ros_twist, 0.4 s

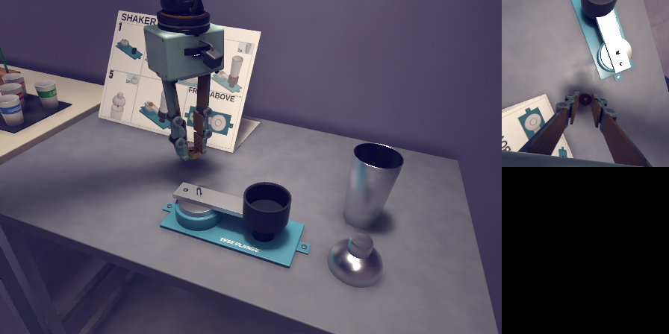R 581 -414 82, 1 0 -100, -88 48 -1, 31. Camera 21 -746 467, 78 27 -56, 36 -93 5

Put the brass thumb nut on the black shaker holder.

twist: {linear: {x: -0.128, y: -0.087, z: 0.058}, angular: {x: 0.00, y: 0.00, z: 1.16}}
gripper: {position: 0.000}
